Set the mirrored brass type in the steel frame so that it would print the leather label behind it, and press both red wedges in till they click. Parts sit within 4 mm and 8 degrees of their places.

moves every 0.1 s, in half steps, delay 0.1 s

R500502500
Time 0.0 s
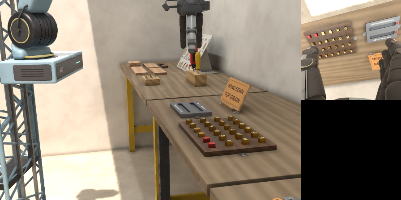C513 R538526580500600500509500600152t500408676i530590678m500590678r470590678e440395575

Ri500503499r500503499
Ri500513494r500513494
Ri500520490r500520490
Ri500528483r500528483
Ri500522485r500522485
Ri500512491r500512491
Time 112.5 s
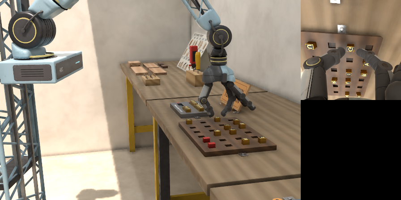C513 R562589576500600500598500519026t500474676i530624657m500524678r470625657e488432579

R500514500t500505500m500495500
R500510500t500505500m500495500
Rt500505500m500494500
Rt500506500m500495500
Rt500502499m500496499
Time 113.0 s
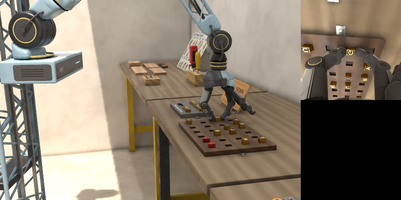C513 R562592577500600500598500519018t500478676i530624657m500519679r470625657e489434579

Rt500505498i500495504m500492497r500497503
R500502500t500507497i500493506m500488495r500492506
R500490500i500492506r500492507
R498476501t500509497i500492506m500488495r500492506
R494464509i500492506r500492506
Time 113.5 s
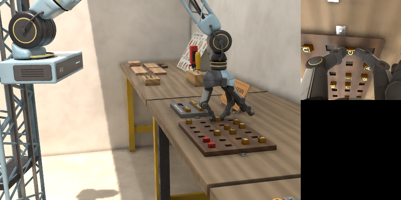C513 R562592577500600500598500519015t500479676i530618662m500517678r470618662e489433579

R488462524i500492505r500492506
R478468544i500492505r500492505
R470478563i500492505r500492505
R460488583i500492505
R454494595i500492505r500494503
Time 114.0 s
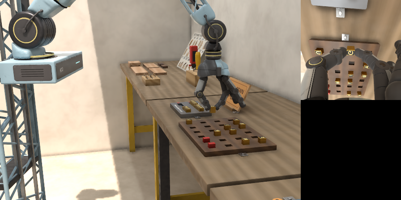C513 R558583585500600500598500519015t500479676i530606670m500517678r470606671e483425585

R450498600i500491504
R450500600r500495502
R450502600i500496502r500495502
R451502597r500495502
R456504588
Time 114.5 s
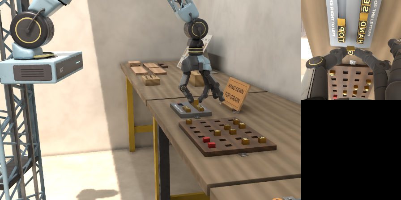C513 R544582611500600500598500519015t500479676i530595676m500517678r470599675e477419600

R462510573
R474516552
R484520532
R494526512
R499530498
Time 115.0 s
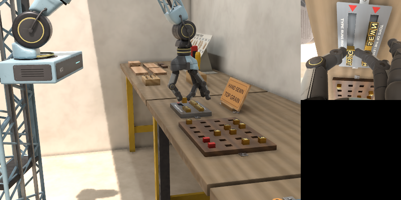C513 R535585628500600500598500519015t500479676i530595676m500517678r470596676e475418611

R501522494
R500508497
hold
hold
hold
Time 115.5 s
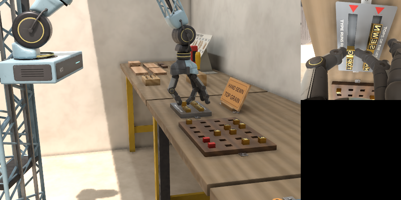C513 R535589628500600500598500519015t500479676i530595676m500517678r470596676e478421611

R499504498
R499508498
R499510498
R499512498
R500510497
R500508497
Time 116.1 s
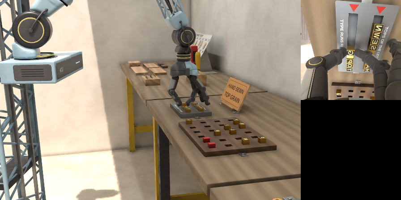C513 R535590628500600500598500519015t500479676i530595676m500518678r470596676e478422611

R500504497
R500504497t500506498m500491497
Rt500502499m500497499
R500504500t500499500m500501500
hold
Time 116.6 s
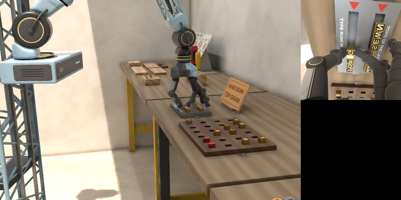C513 R535592627500600500598500519016t500479676i530595676m500518678r470596676e479423611

Rt500499500
Rt500499500m500500499
Rt500497500m500503500
Rt500495500m500504500
Rt500497500i500502499r500502499
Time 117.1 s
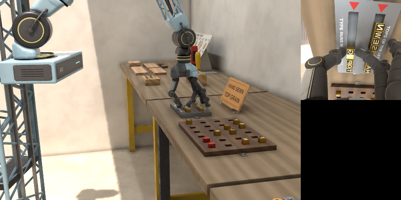C513 R535592627500600500598500519020t500477676i530595676m500520678r470596676e479423611

R500500500i500515492r500514492
R500490500i500517491r500517491
R500480497i500516490r500516490
R502472489i500514490r500514490
R504472475i500512491r500513490
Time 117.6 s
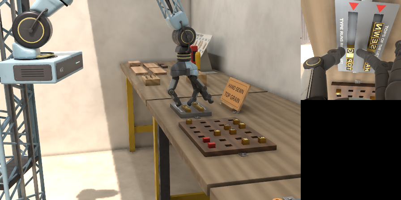C513 R535589627500600500598500519026t500474676i530611668m500523678r470611667e478421611

R510476453i500510492r500509493
R514482432r500505496
R518490411r500502498
R521496399
R521500392i500501499r500501499
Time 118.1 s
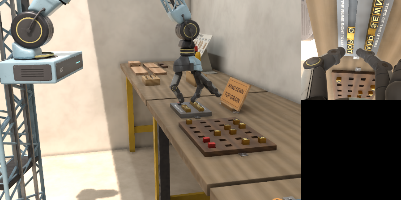C513 R538583613500600500598500519026t500474676i530624658m500523678r470623658e476418601

R521502392
R519502393
R521502394
R522502393
R522502393
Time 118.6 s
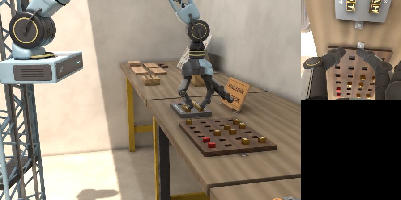C513 R544583584500600500598500519026t500474676i530625657m500523678r470624657e478420584

R521502392
R522504393
R522504393
R522502396
R517504407
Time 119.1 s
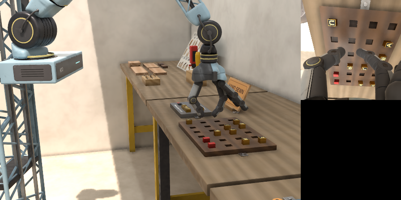C513 R552583553500600500598500519026t500474676i530625657m500523678r470624657e479426564

R514508422
R509514446
R508516464
R504510485
hold
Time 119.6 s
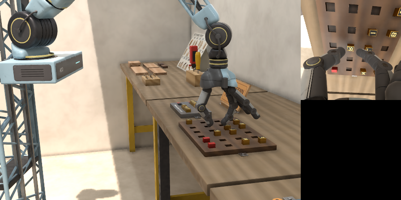C513 R555585537500600500598500519026t500474676i530625657m500523678r470624657e480430557

R500502500
hold
hold
hold
R500520500
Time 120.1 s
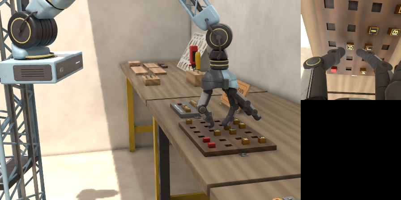C513 R555586537500600500598500519026t500474676i530625657m500523678r470624657e481430557

R500536500
R500538500
R500524500t500502500m500498500
R498514501t500505500m500495500
R500508500t500505500m500495500
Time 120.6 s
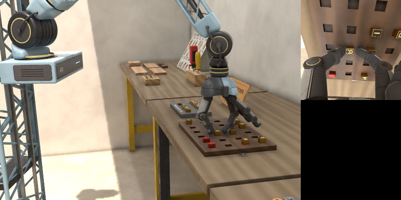C513 R555592537500600500598500519026t500474676i530625657m500523678r470624657e483434556

Rt500505500m500495500
Rt500506500m500495500
Rt500503499i500499501m500496499r500500501
Rt500505498i500496504m500492497r500496504
R500504500t500507497i500493506m500488495r500493506
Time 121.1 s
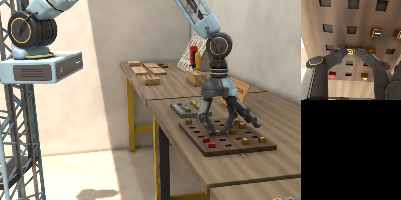C513 R555592537500600500598500519017t500479677i530625657m500519679r470625657e484435556

R500492500i500492507r500493506
R500476503t500508497i500490508m500488495r500492506
R497464512i500493505r500492506
R495462526i500494504m500488496r500492506
R492468549i500496503r500492505
